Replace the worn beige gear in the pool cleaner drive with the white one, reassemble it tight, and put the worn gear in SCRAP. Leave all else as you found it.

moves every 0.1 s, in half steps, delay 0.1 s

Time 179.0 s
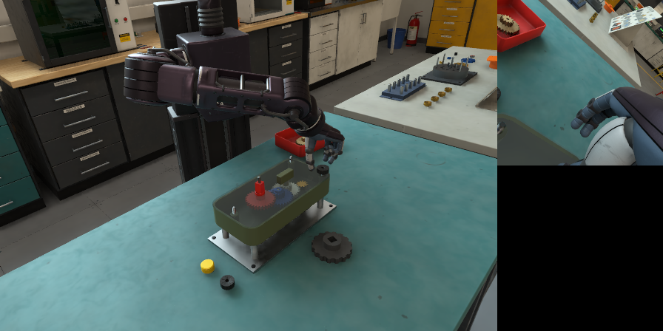C531 R526601421500600499580500560035t517516604i520564606m505563605r491534555l481534549e446545410

R479500456t497500500e485510496
R520500472e523508501
R533500470e533512502
R531502460m498492499e528514502
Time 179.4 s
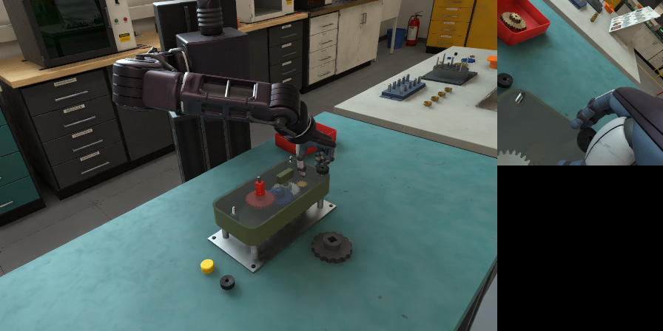C531 R528601416500600500579500561040t513515604i520564606m507571606r491534555l481534549e447547409

R517502454m498490498e526510502
R529502475i498494499m499492498
R560502520i497488499m500499500
R560500549i498490499m500502501
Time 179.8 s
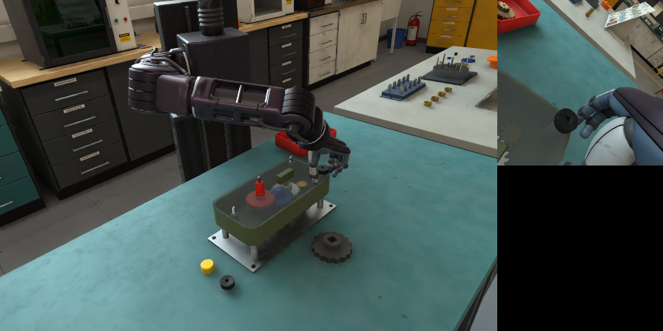C531 R535601412500600500580500560035t513515604i520564605m505561604r491534555l481534549e454549410

R521498549i500498500
R482498534i501502500
R468498531e468480495
R470500520t506500501
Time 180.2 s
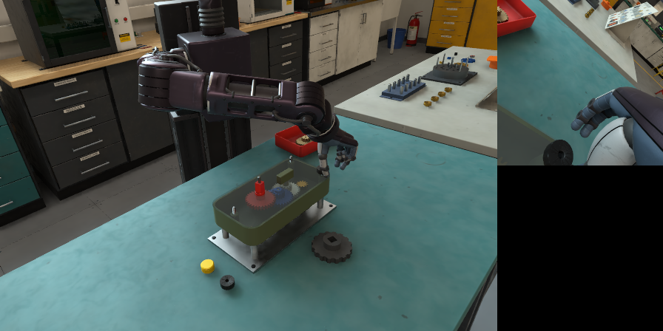C531 R536601419500600499580500560037t503513603i520563605m505563605r491534555l481534549e454546411

R473498499t511502501
R480498485t513505501
hold
Rt500506500i500496500m500495500l501499501
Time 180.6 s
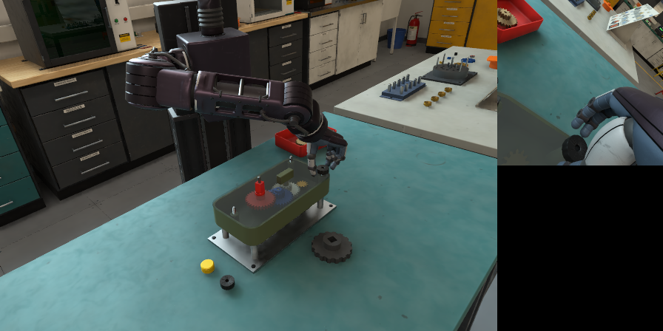C531 R531601417500600500580500560036t516515605i520564605m505563605r491534555l481534549e450546410

R503498501t497505500
R501496502i500496500m500495500
Rt498504500i500496500m500495500
Rt499504500i500496500m500495500
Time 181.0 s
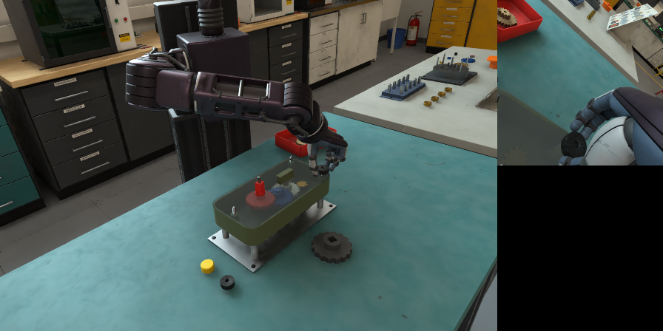C531 R532601417500600500580500560024t513521605i520558605m505557605r492534555l482533550e450546410

Rt500504500i500496500m500495500
Rt500499500i500496501m501500500
Ri500496500m500500499
Ri500495500e498516497
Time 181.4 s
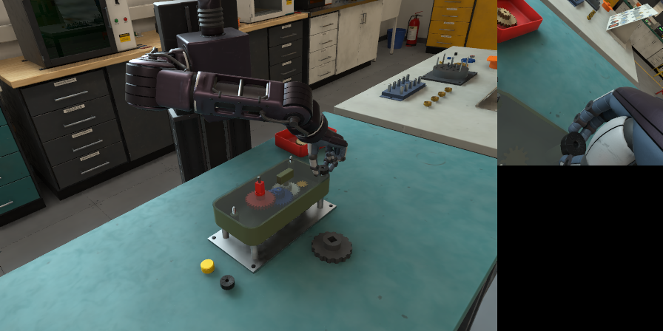C531 R532601417500600500580500560023t513520605i520555606m505556605r492534555l482533550e450546410

Rt501509498i499497498m500494498l500500499e493538493
Rt501516496i499494498m500492498r500500497l500500498e494552492
Rt501512497i499496498m500494498l501500498e495556493
R501498502500506500500t500512497i499494498m500493498l501500498e495546496
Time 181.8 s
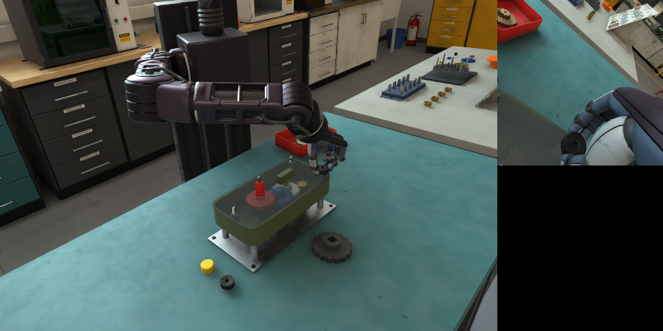C531 R532601417500600500580500560019t513523604i520554605m505555605r492534553l482533548e449555409

R501500502500540500500t501513496i498493498m499492497r500500498l501500498e475512495
R501498502498578501500t501514496m499491497r500500498
R501498502500598500500t501516495i499492498r500500498l500500498
R501500502499600498500t501518495i499491497m500490496r500500498l500500498e481446504
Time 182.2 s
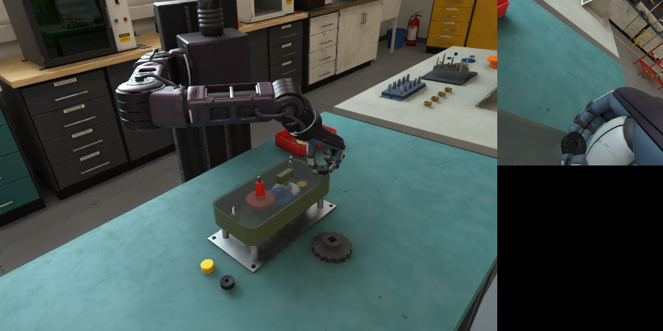C531 R532601417499600500599501513019t511523604i520553605m505555605r492533551l482533546e444552408

R499500503500602500500t502520493i499490497m500488495r500500498e497478502
R500500500500610500500t504520494i498491497r500500498l500501498
R500500500502620499500t506520494r500501498e546482510
R500498500499624498500t508519494m499486495e572448523
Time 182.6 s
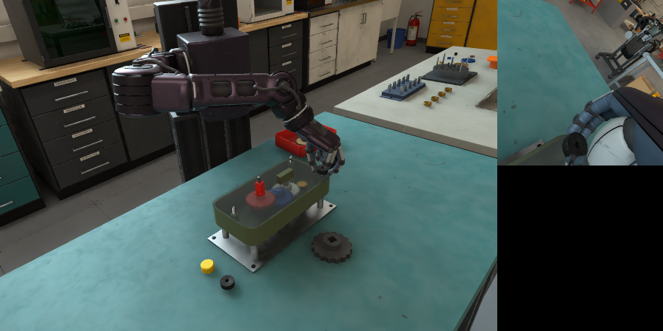C531 R532601418500600501581501442017t507524604i521553605m506556605r492534549l482534544e447548409

R500500500500622500500e594414545
R500498500498624501500t511519494m499486494r500501499l500501499e611394570
R498498501498612501500t513519494e603418572
R501498504497570499500t515519494
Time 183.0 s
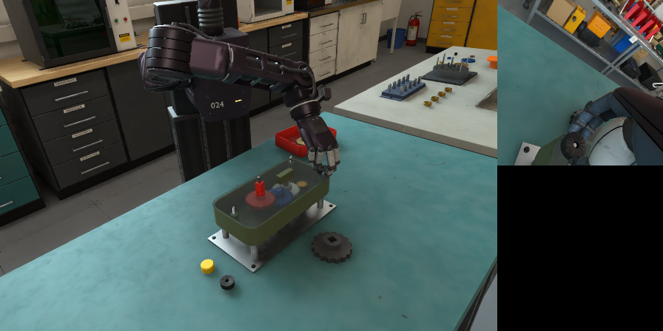C531 R532601417500600500517500402015t504525603i521552605m506554605r492535548l482535543e466531420

R501498504500528500500t517519493r500501499
Rt519519493
hold
hold
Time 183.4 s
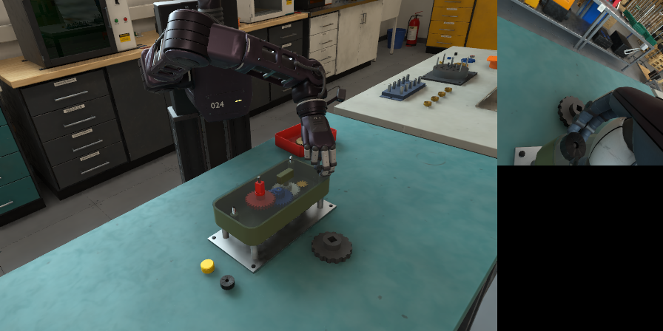C531 R531601417500600500513500401015t504526603i521553605m506554605r492536547l482535543e469530422

Rt519519494i497491497m498487494
R501496504t513512497i498494498m499492496
Rt503503500i499498500m500498500
R502494503t500498500i500501500m501503501
R502492503t500496500i500503500m501505501
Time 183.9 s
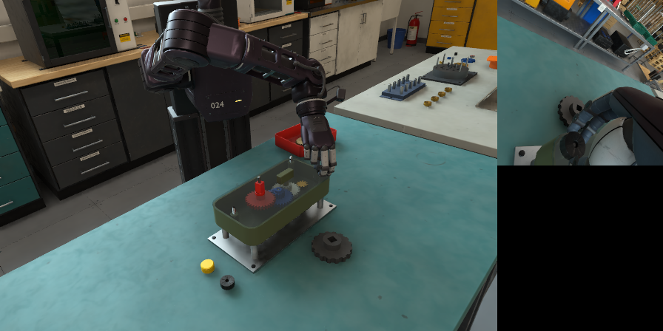C531 R531601417500600500513500401017t503525603i522554605m505555605r492536547l482535543e468530422

R501488504t502493500i500506500m501507500r500500501l500500501
R501482504t506491501i500509500m501508499r500500503l500500502e500480510
R500474507500494500500t507493501i499506500m500505499r500499503l500499503e496468515
R496468519500478500500t506497501i498503500r500498505l501498505e480464509
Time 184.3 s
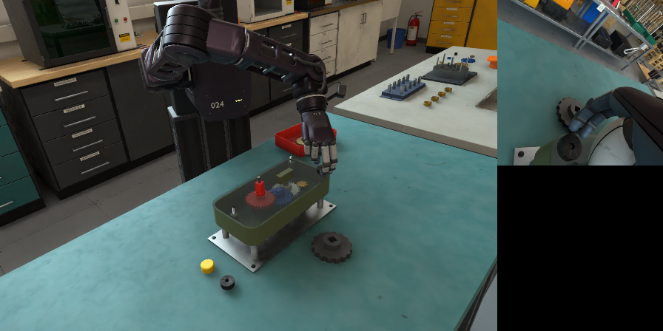C531 R532597417500600500513500401034t508516604i522562605m506563605r492535549l482534545e468526424

R490472536500458500500t504500501m499500500r500500503l500499503e463476496
R485490552500434500500r500500503l500500503e451488485
R483510563500418500500r499500503l500500501
R481520568500412500500r500500502l500500501
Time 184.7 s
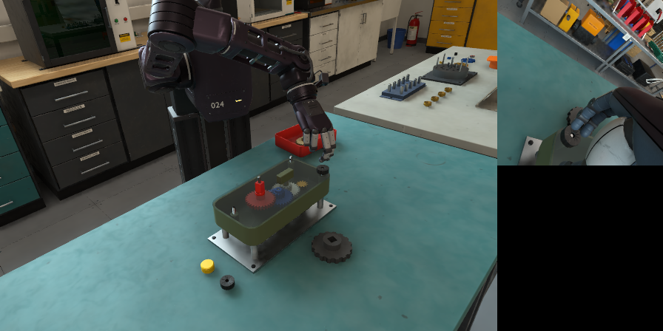C531 R529595426500600500551500414034t512516605i520562605m505563605r492534553l482533548e460523422

R481522571500410500500t501500500r500500502l500500501
R481524571500408500500r500500501e455516477
R483524570501410502500
R483524570501410502500
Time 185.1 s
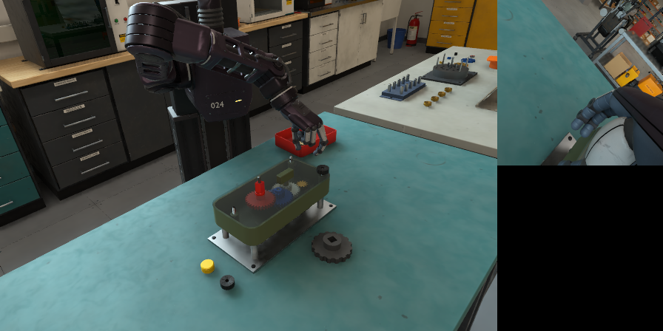C531 R525600442500600499594500467034t513516605i520562605m505563605r492534555l482533549e452526417

R483526567503414501500
R484536562502420499500e497514492
R489550551502436499500e513520494
R492562534501458502500e521542488
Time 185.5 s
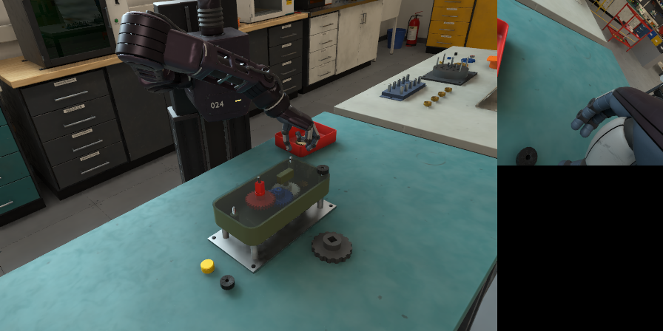C531 R522608453501600500599500517034t513516605i520562605m505563605r492534555l482533549e451530415

R498562518501478502500e518554483
R500540507
hold
hold
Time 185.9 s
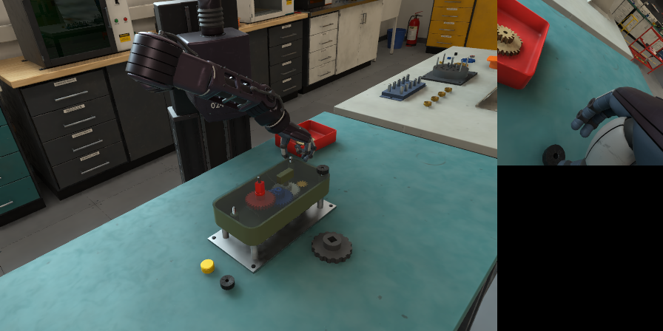C531 R521615454500600500597500523034t513516605i520562605m505563605r492534555l482533549e453537413

R497524499
R496548498
R498552497
R500536500t500505500i500495500m500496500l501499501
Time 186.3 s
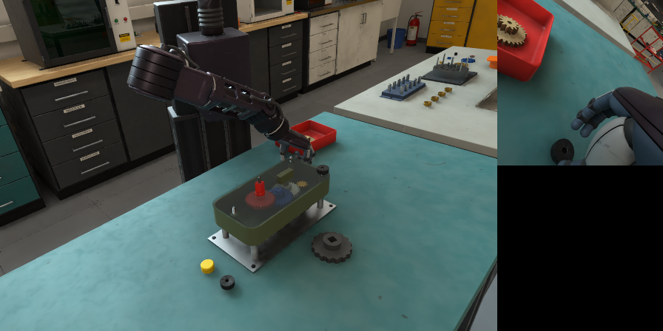C531 R521623454500600500597500523034t513516605i520562605m505563605r492534555l482533549e453545411

R501522502
R501514502t500505500i500495500m500496500
R501506502t500505500i500495500m500496500
Rt500505500i500495500m500496500
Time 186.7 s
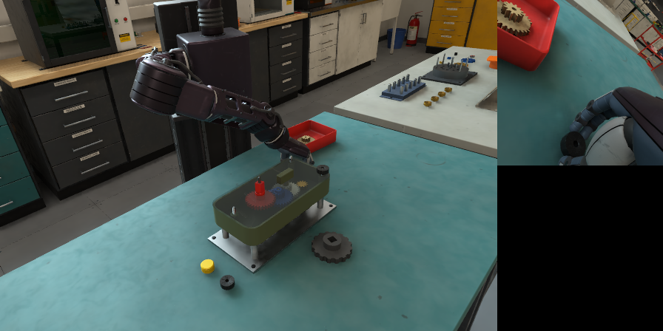C531 R521625454500600500597500523024t513521605i520557605m505558605r492534555l482532550e453549410

Rt500505500i500495500m500496500
Rt500499500i500501500m500496501
Rt500505498i500498499m500499499l500500499
R501496502t501510497i499496498m500498498r500500498l500500498
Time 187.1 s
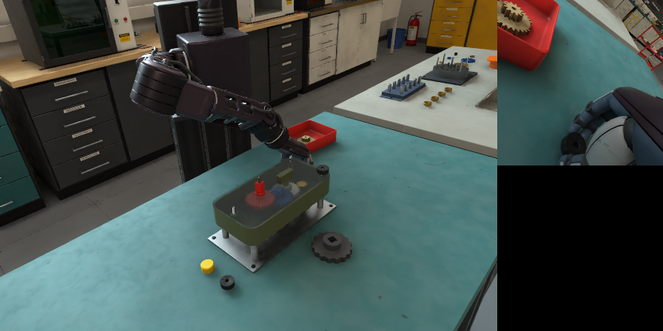C531 R521625454500600500597500523021t513522605i520555605m505556605r492534555l482532550e453548410

R501486502t501513497i499494499m500497498
R500462500t501509498i499495499m500497499r500500498l501500498
R498430494500498500500r500500498l501500498e489414520
R495412482500496500500m500496499r500500498
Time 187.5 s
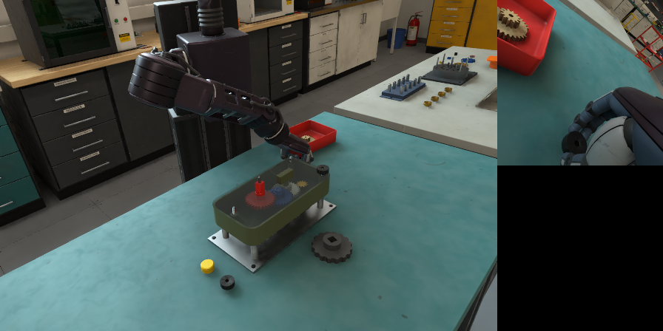C531 R521618453500600500597500523020t513524604i520555606m505557605r492534553l483532548e452540412

R491412470500494500500r500500498l500500498
R489420459501494502500t501510497i499493498m500495498r500500498l500500498e474378557
R490430451500496500500t501511497m500494498r500500498e460424537
R492438445499496498500r500500498l500501498e435498494
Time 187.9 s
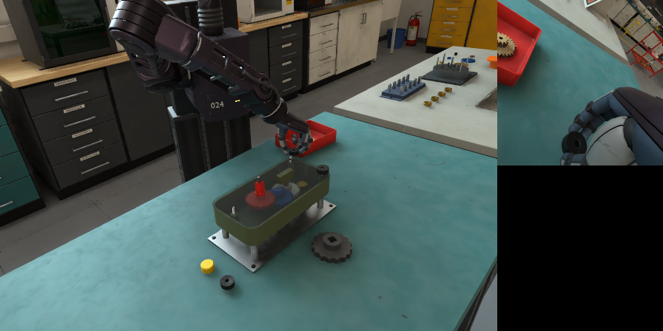C531 R519601445500600500596500527019t513524604i520555605m505556605r492534551l482533546e446518421

R488446443500494500500r500500498e423546465
R484462448501492502500m500495498r500501498
R487490460501494502500
R494510477
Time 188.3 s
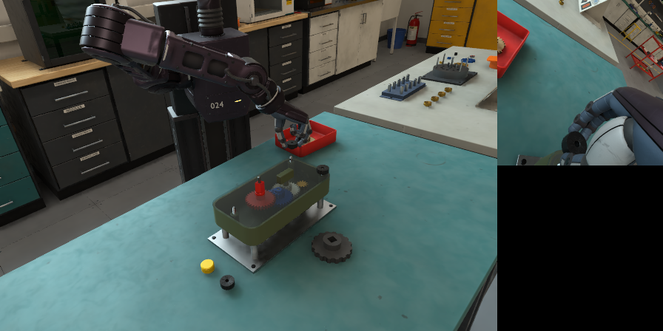C531 R516594435500600500595500530019t513524604i520555605m505556605r492535548l482534544e434527415

R500512490498498501500r500501499l500501499
hold
hold
hold
R499504503
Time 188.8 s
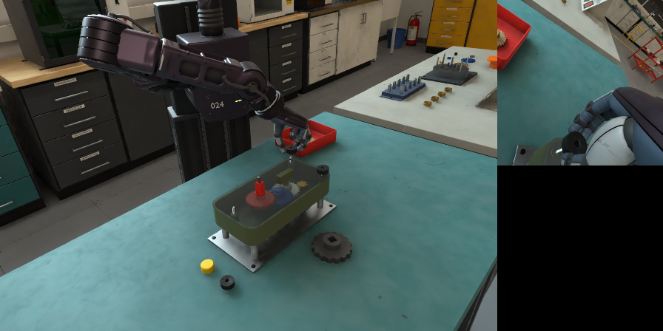C531 R516596433500600500595500531019t513524604i520555605m505556605r492535548l482534543e433529414

R499510503
R499512503
R501510502
R501508502
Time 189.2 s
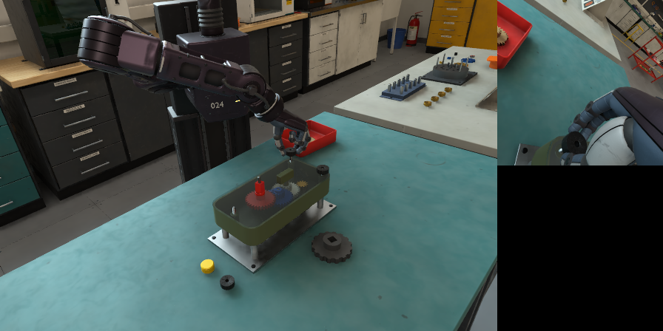C531 R516598433500600500595500531019t513524604i520555605m505556605r492535548l482534543e433529414

R502510503
hold
R501504502
hold
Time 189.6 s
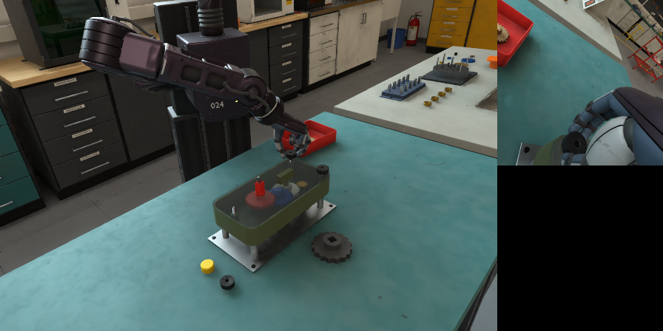C531 R516599433500600500595500531019t513524604i520555605m505556605r492535548l482534543e434530414

hold
R501502502
R501504502500502500500
R501504502500514500500e515462519
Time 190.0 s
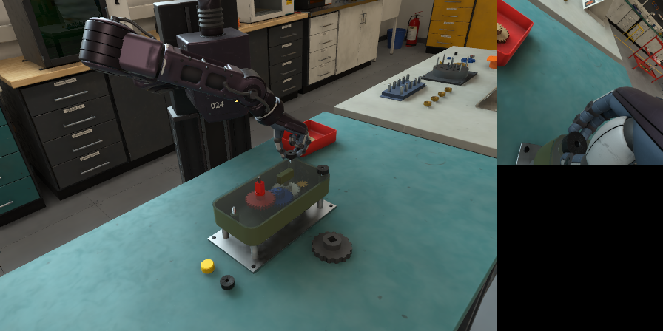C531 R516599433500600500595500531019t513524604i520555605m505556605r492535548l482534543e434530413

R501502502500530500500
R501500502498538501500
R499500503498540501500e538428549
R499500503501540502500
